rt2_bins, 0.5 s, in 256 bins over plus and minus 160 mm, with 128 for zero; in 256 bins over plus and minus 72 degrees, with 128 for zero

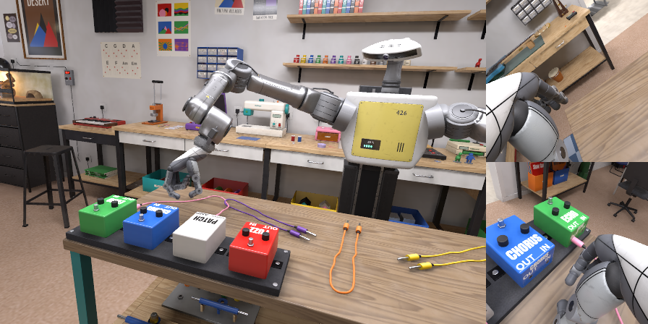R 649 -560 74, 27 24 -93, 32 -94 -15, 12, tips 16 31 123, 18 71 124, 7 47 80, -11 44 71. L 559 376 287, 0 0 -100, -100 0 0, 104, tips 9 10 133, 25 -112 135, 6 -113 135, -11 -113 131. Base. Camera 1285 -190 382, -92 -30 -26, -32 95 5

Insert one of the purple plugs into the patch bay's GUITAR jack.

0 92 235 128 121 125 167 226 128 128 128 128 128 128 128 128 128 128 128 128 128 128 128 128 128 128 0 128 128 128 128 128 128 128 128 128 128 128 128 128 128 128
